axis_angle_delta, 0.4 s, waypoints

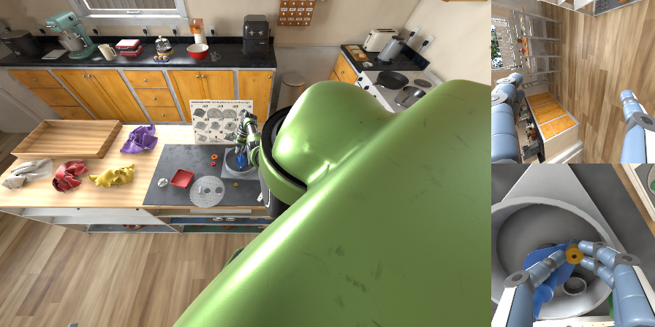R 491 -584 72, 0 0 -100, -3 -100 0, 16, tips 0 -18 145, 12 16 146, -12 16 146. L 408 407 267, 71 41 -57, -49 -28 -82, 126, tips 0 75 145, 12 -74 147, -12 -74 147. Base. Head -54 56. Camera 76 -59 922, 33 -45 -83, -81 -59 0

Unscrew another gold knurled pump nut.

right position: 0.1 -0.2 0.0; rotation: -0.01 0.00 -1.00 48.9; gripper: 2.5; thumb: 0.0 -0.4 0.0; index: 0.0 0.5 0.0; middle: 0.0 0.4 0.0
left position: 0.0 0.0 0.0
base: 0.0 0.0 0.0
